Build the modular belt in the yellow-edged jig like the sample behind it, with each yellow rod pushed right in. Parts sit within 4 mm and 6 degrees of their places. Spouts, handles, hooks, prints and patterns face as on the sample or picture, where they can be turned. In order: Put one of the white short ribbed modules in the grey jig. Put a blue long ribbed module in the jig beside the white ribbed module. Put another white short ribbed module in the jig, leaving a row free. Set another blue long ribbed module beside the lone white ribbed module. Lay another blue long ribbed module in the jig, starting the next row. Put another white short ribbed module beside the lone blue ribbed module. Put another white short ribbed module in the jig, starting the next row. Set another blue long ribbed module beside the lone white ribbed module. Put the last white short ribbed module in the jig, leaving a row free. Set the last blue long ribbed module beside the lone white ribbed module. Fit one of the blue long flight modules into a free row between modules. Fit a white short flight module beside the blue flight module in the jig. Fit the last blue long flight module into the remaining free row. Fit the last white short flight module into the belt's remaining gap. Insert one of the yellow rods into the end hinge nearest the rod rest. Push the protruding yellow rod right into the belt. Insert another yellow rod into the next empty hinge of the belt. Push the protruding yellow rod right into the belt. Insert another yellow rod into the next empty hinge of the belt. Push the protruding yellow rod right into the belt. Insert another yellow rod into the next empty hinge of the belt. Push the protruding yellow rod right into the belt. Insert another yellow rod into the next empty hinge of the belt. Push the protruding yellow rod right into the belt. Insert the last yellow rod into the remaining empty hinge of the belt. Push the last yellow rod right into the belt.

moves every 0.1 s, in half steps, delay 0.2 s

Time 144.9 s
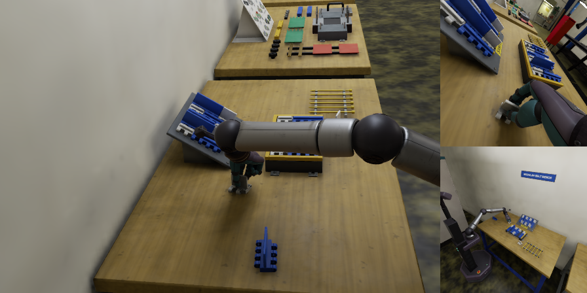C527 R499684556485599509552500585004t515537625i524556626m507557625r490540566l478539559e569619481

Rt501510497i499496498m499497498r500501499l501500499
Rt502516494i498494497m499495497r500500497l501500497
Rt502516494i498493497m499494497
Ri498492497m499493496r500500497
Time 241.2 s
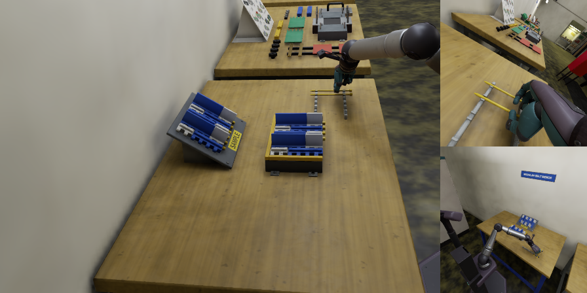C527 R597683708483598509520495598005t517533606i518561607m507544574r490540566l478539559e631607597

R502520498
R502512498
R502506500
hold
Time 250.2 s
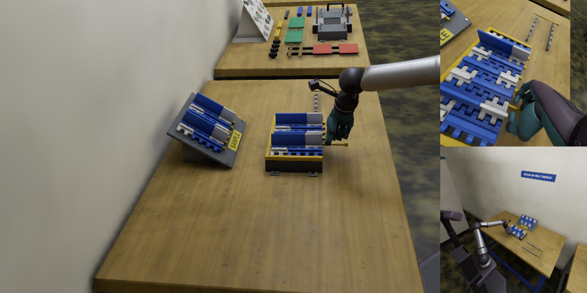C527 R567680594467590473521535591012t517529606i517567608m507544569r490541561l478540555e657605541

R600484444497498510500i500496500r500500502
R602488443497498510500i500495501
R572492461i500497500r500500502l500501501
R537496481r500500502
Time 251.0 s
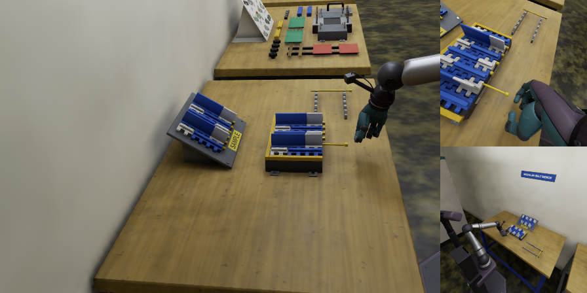C527 R586676584461588472518537591010t517530606i517565608m506543574r490541566l478539559e681597537

hold
R498516504
R493532505
R485534508
R475522509
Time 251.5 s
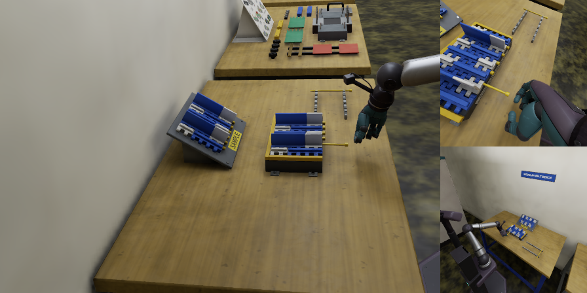C527 R585678584462588472518537591010t517530606i517565608m506543574r490541566l478539559e679598537

R458508511
R444502513
R434498514
R430498513e439526506
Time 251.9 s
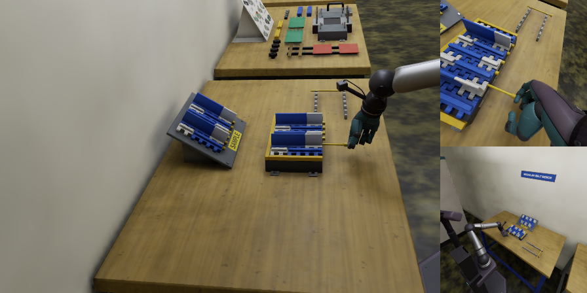C527 R579681585462588472518537591010t517530606i517565608m506543574r490541566l478539559e672600537

R438498510e447526505
R448498509i500499500
R465498508
R477498507
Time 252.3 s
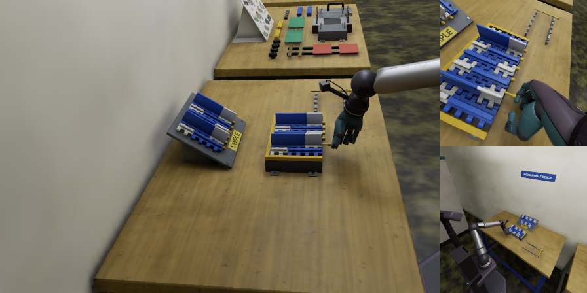C527 R567681587462588472519537591010t517530606i517565608m506543574r490541566l478539559e662605538

hold
R496498501
hold
Ri500499501
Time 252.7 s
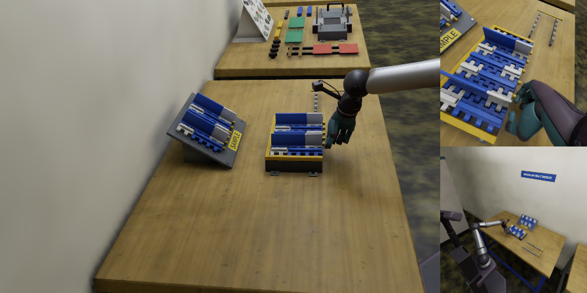C527 R565681588462588472519537591010t517530606i517565608m506543574r490541566l478539559e660606539

R498498502500498502500i500498501
hold
hold
R498500500
R498500498i500499499
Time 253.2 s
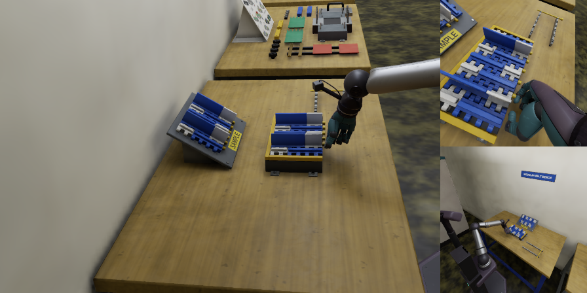C527 R565681588461588472518538591009t517530606i517564608m506543574r490541566l478539559e660605539

hold
R499500496
R498498498
hold
hold
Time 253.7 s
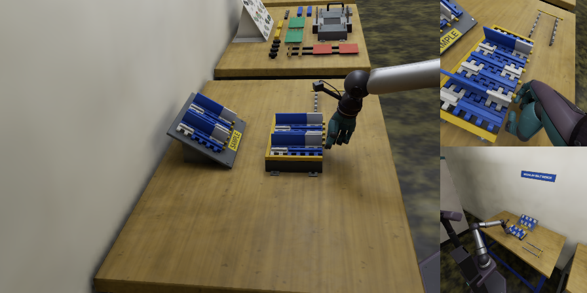C527 R565681587461588471518538591009t517530606i518565608m506543574r490541566l478539559e660605539

R514494498t500501500
R528488502t501504499i501496499
R535482529502500498500t501509497i502492497m501500498r500500497l501500498
R534480567506500497500t501513494i502488494m501500497
R529484601509500495500m500500497l501501497
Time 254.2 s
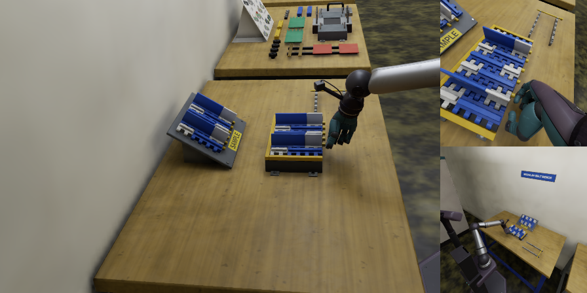C527 R567680587461588471518538591006t518532606i518563607m506543574r490541566l478539559e663603539

R531488617511500493500t499494503i499505503m500500502r500500502l500500502
R531490621511500493500m500500502r500500502l500500502
R532494623511500493500m500500502e467494534
R532496625511500493500m500501501r500499501l500500501
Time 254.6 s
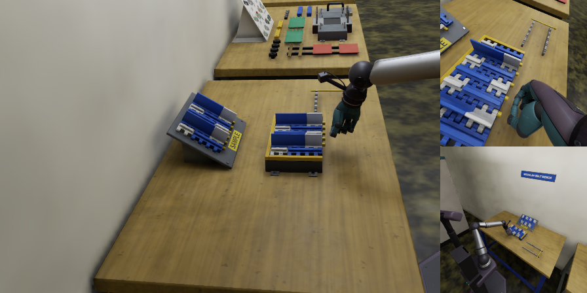C527 R572677604464590476519532593000t518538604i519557605m506543572r490541564l479539558e660600545

R532498625511500493500t500499500
R532498625511500493500
R530498623513498496500
R530498625513500496500
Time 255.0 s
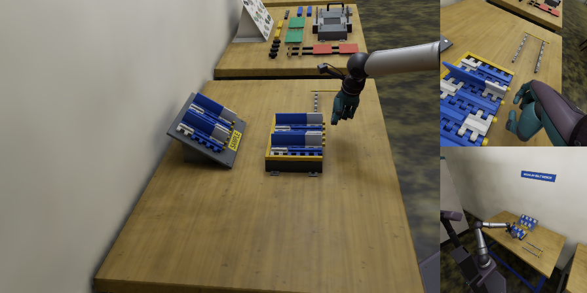C527 R577677626468593482520525595006t517532606i518562608m507544574r490540566l478539560e654599552

R530498623513500494500
R530498625511500493500
R530498623511500493500
R532498625511500495500e458508563
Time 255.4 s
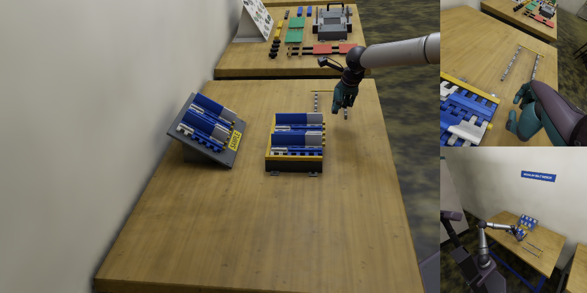C527 R583677648471595488520518596007t517532606i518562608m507544574r490540566l478539560e647599562

R532498623511500495500
R530498623511500493500
R530500623513500494500
R530500623513500494500
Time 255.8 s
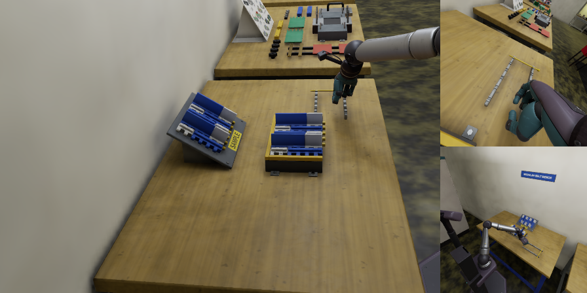C527 R588677670475597494520511597007t517532606i518562608m507544574r490540566l478539560e640600574

R532502625513500496500
R532504623511500495500
R530508623511500495500
R529512617511500495500
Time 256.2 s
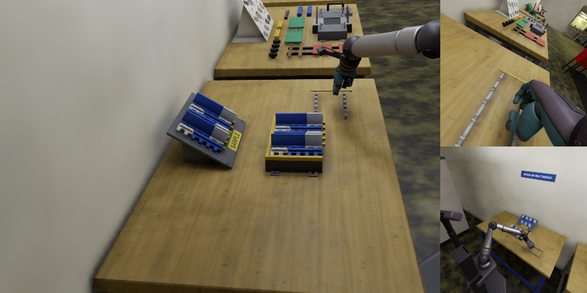C527 R593677693479598501520503598007t517532606i518562608m507544574r490540566l478539560e634602588

R526518608511500495500
R522520581509500495500
R515522554
R507514525
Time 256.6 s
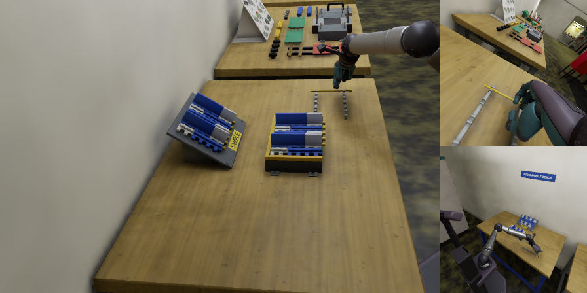C527 R597679711482598506520498598007t517532606i518562608m507544574r490540566l478539560e631606599

R505508511502500500500
hold
hold
hold
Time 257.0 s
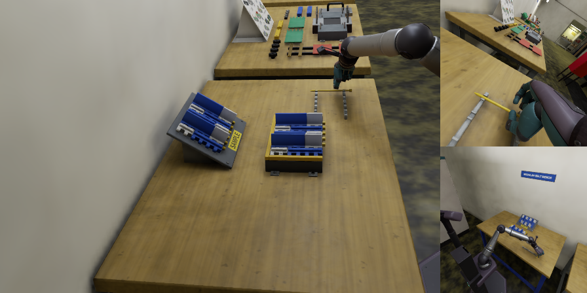C527 R599683718483598509520495598007t517532606i518562608m507544574r490540566l478539560e630608605

hold
hold
R502498498
R502498496
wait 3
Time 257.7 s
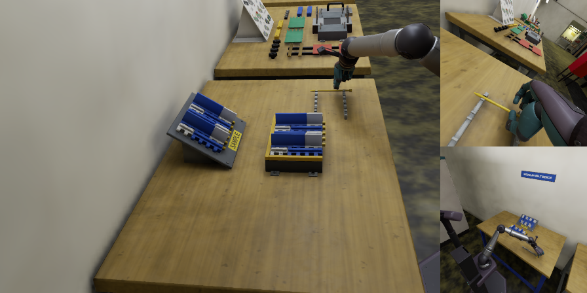C527 R599683718483598509520495598007t517532606i518562608m507544574r490540566l478539560e630608605

R502508502
R501516504
R501524504
R502524502
R502520500
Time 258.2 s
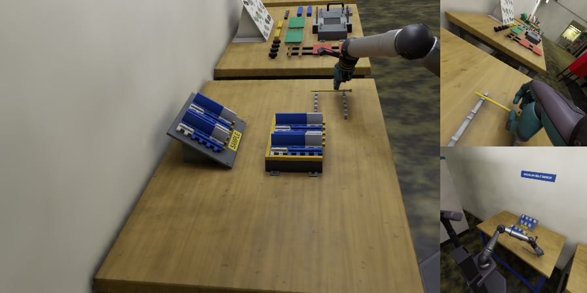C527 R599684718483598509520495598007t517532606i518562608m507544574r490540566l478539560e629609605

R502514500
hold
hold
R500498498
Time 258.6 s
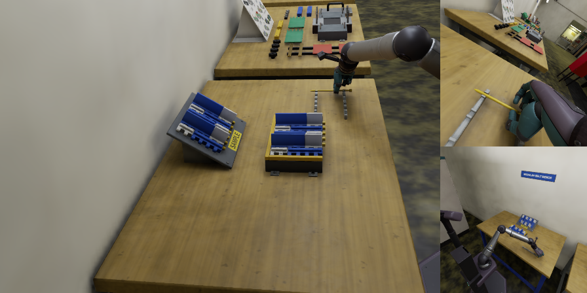C527 R599688719483598509520495598007t517532606i518562608m507544574r490540566l478539560e629610606

hold
hold
Rt500505500i500495500
hold
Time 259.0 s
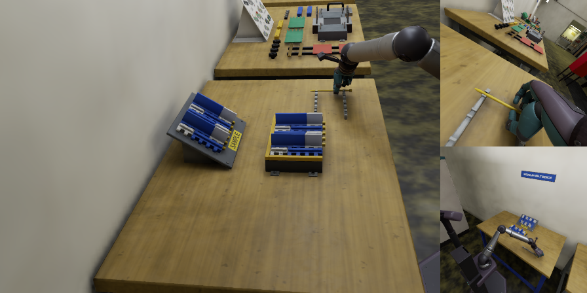C527 R599688718483598509520495598007t517532606i518562608m507544574r490540566l478539560e629610606

Ri500495500
Ri501495500
Rt500499500i501495500
Rt500496500i501495500
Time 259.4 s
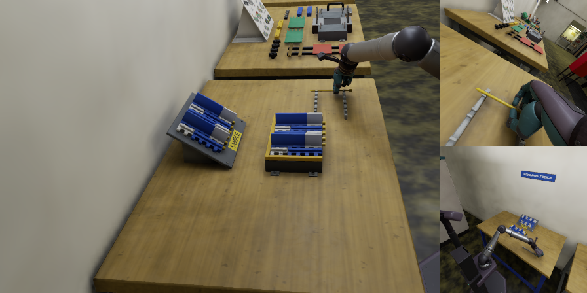C527 R599688718483598509520495598000t517536606i518557608m507544574r490540566l478539560e629610606

Rt500498499i500499499
Rt500501498i500499498m500500498r500501498l501500498
Rm500500497r500500497l501500497
Rt500503499i500498499m500500497
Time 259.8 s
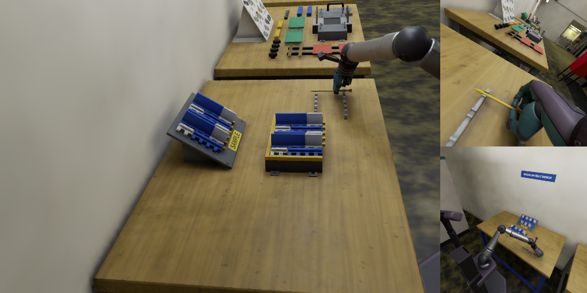C527 R599688718483598509520495598000t517534606i519553608m507544574r490540566l478539560e629610606

R502498500m500500497r500500497l500500497
R502488500m500500497
R502480496m500500497r500501498l500501498
R505472478498498500500t500502500r500501498e507486479
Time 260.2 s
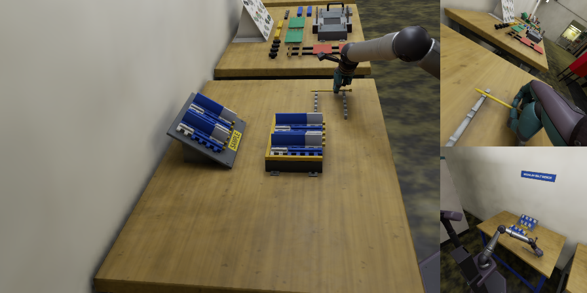C527 R599688719483598509520495598000t517536605i519553607m507544570r490540562l479539556e629610606

R510472455496498501500
R512476425494500503500i500498499m500500499r500501499
R515480401492500503500
R515486381492500503500
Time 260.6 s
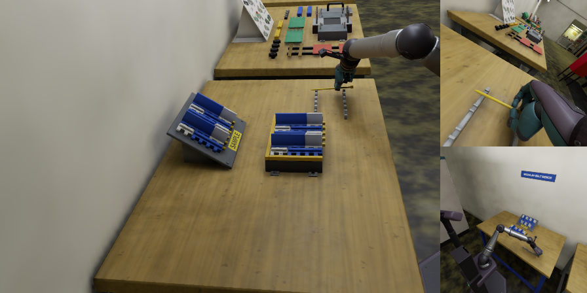C527 R600683712482598507520497598000t517536605i519553607m507544568r490541560l478540555e631606600

R516490373490500503500
R515494367490500503500
R513498367488500502500
R509500364488500502500
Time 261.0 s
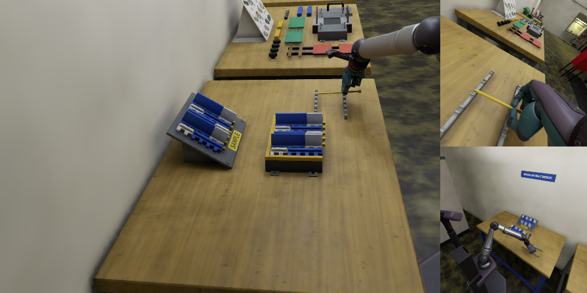C527 R602681690480598502520502598000t517536606i519553607m507544567r490541560l479540555e638599584

R507500366488500502500
R503500365488500502500e554492408
R503500365488500502500
R499500365488500502500
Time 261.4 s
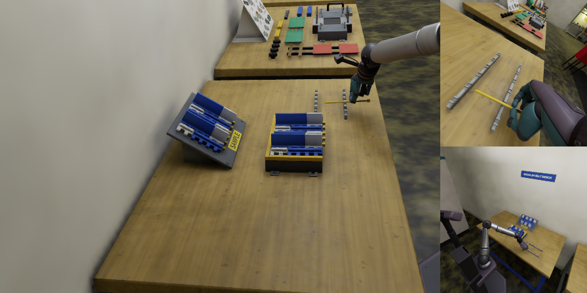C527 R604681666479598495520509598000t517536606i519553607m507544567r490541560l479540555e648595567

R497498367488500502500
R493500366488500502500
R491500368488500502500
R489500367488500502500
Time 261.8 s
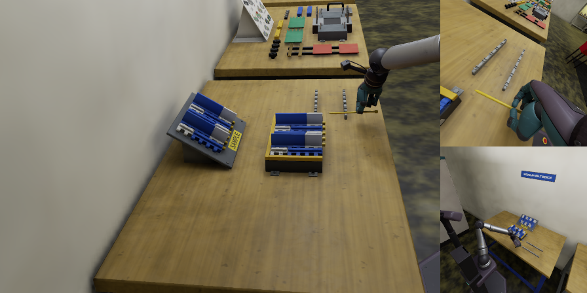C527 R603681641477597488520516597000t517536606i519553607m507544567r490541560l479540555e660595553

R487500367488500502500
R485500367487500504500
R483500367487500504500
R479500368487500504500
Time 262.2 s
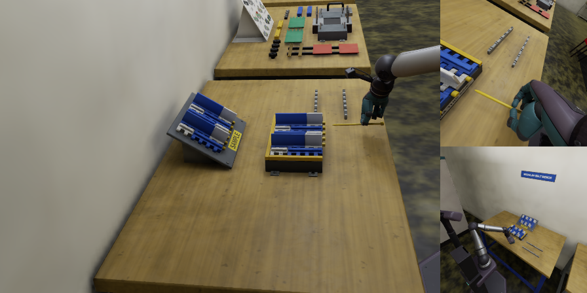C527 R600681617475595482519523595000t517536606i519553607m507544567r490541560l479540555e671596542

R476500370488500502500
R474502374488500502500
R475502382490500503500
R480504405492500503500e519520474
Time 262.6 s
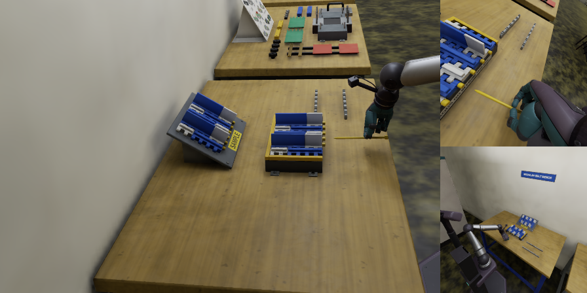C527 R596681594473593475519530593000t517536606i519553607m507544567r490541560l479540555e679599535

R486504434494500501500e510516481
R492502465e503508490
Re500502498
hold
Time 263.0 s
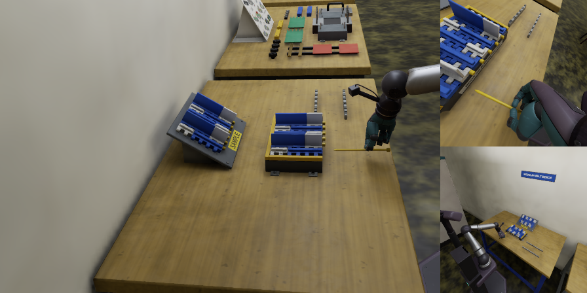C527 R593682580472592472519534592000t517536606i519553607m507544567r490541560l479540555e682602531

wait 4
R501498504
hold
hold
hold
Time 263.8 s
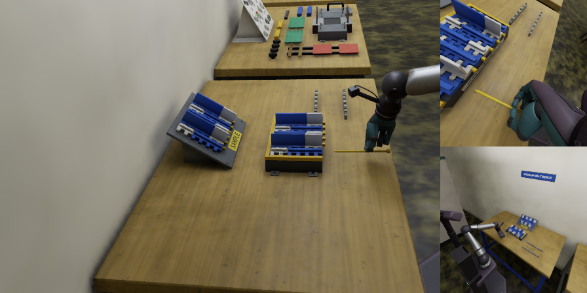C527 R593682579472592472519534592000t517536606i519553607m507544567r490541560l479540555e682602532

hold
R485500504500500502500
R471500506499502504500
R465500508
R469500508
